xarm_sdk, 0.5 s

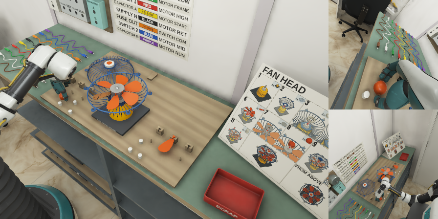R 446 -128 31, 0 0 -100, 34 94 0, 42, tips 15 18 124, 24 76 125, 6 75 125, -9 40 65, -22 40 59. Base. Camera 18 -861 731, 60 35 -72, 52 -85 1
arm.set_servo_cartesian([446.2, -127.9, 31.1, -179.9, 0.0, 160.0])
arm.set_gripper_position(375)
arm.move_thumb(14.9, 18.0, 124.0)
arm.move_index(24.2, 75.7, 125.1)
arm.move_middle(6.0, 75.1, 125.2)
arm.move_ring(-9.5, 40.4, 65.5)
arm.move_little(-21.8, 39.6, 58.8)
base.move(0.0, 0.0, 0.0)

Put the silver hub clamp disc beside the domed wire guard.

arm.set_servo_cartesian([451.7, -145.6, 76.3, -179.3, -0.9, 154.0])
arm.set_gripper_position(376)
arm.move_thumb(15.0, 17.5, 124.0)
arm.move_index(24.2, 75.9, 125.2)
arm.move_middle(6.0, 75.0, 125.3)
arm.move_ring(-9.5, 40.5, 64.9)
arm.move_little(-21.3, 39.1, 59.3)
base.move(0.0, 0.1, 0.0)
